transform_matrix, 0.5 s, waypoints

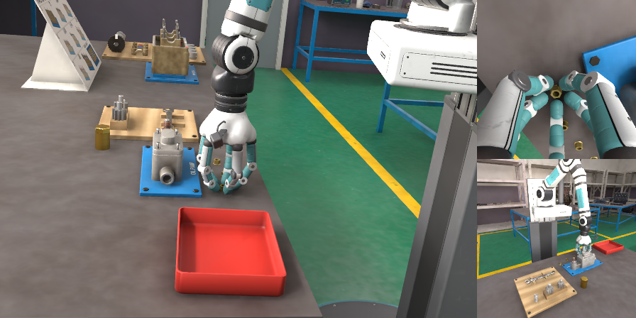R 435 198 15, 0 0 -100, 50 -86 0, 23, tips 0 -20 147, 18 -6 146, 11 15 146, -11 16 146, -19 -6 146. Camera 346 1198 441, 6 -94 -35, -99 -10 9
matrix: 0.864 0.503 0.000 0.435 0.503 -0.864 -0.001 0.198 0.000 0.001 -1.000 0.015; gripper: 0.023; thumb: 0.000 -0.020 0.147; index: 0.018 -0.006 0.146; middle: 0.011 0.015 0.146; ring: -0.011 0.016 0.146; little: -0.019 -0.006 0.146

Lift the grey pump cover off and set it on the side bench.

matrix: 0.864 0.503 0.000 0.435 0.503 -0.864 -0.001 0.197 0.000 0.001 -1.000 0.033; thumb: 0.000 -0.021 0.147; index: 0.019 -0.006 0.146; ring: -0.012 0.016 0.146; little: -0.020 -0.006 0.146
